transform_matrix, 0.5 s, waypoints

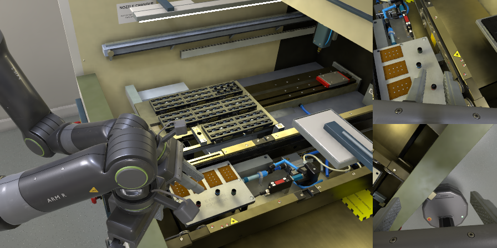R 596 65 1080, 0 0 -100, 0 -100 0, 110. L 623 278 1015, 66 25 -71, 35 -94 0, 27. Camera 780 -203 1618, -28 71 -64, 93 38 1
right matrix: 1.000 -0.001 -0.002 0.596 -0.001 -1.000 -0.001 0.065 -0.002 0.001 -1.000 1.080; gripper: 0.110
left matrix: 0.665 0.346 0.661 0.623 0.243 -0.938 0.246 0.278 0.706 -0.003 -0.709 1.015; gripper: 0.027

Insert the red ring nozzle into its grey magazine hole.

right matrix: 1.000 -0.001 -0.001 0.596 -0.001 -1.000 -0.001 0.065 -0.001 0.001 -1.000 1.034
left matrix: 0.665 0.346 0.662 0.624 0.243 -0.938 0.245 0.278 0.706 -0.002 -0.709 0.970
